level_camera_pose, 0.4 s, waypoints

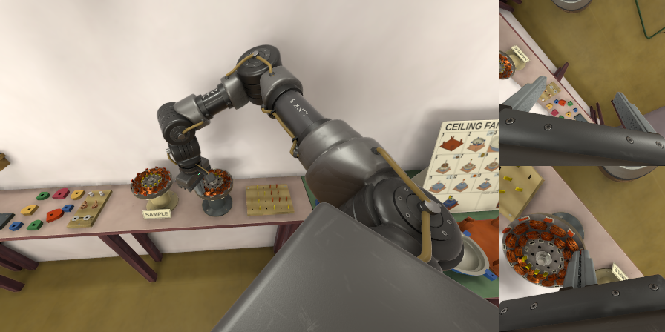R -173 526 434, 3 100 7, -44 7 -89, 2. L -554 195 110, 0 100 0, -69 0 -72, 110. Base. Head -46 43. Camera 693, 0 68 73, 100 0 0
R457632359503600507456507411002 L361549277500600500431500428110 B500500500 E500500

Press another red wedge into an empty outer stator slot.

R457634359505599510456511411003
